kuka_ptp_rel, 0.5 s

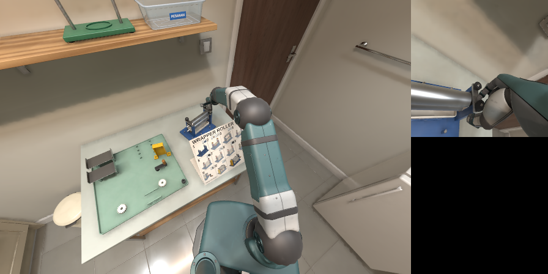R joints -25 51 71 21 0, 707 314 162, -1 0 -100, 91 41 -1, 20, tips 15 22 125, 17 70 125, 6 44 74. Torso joints 660. Base. Camera 12 191 803, 59 13 -80, 21 -98 0

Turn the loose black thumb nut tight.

PTP_REL {A1 1.53, A2 -2.35, A3 4.43, A4 -2.05, A5 -0.06}
GRIP(21.0)
SET_index({index_x -0.3, index_y -3.7, index_z -0.2})
SET_base({forward 0.3, left 0.0, turn_left -0.07})
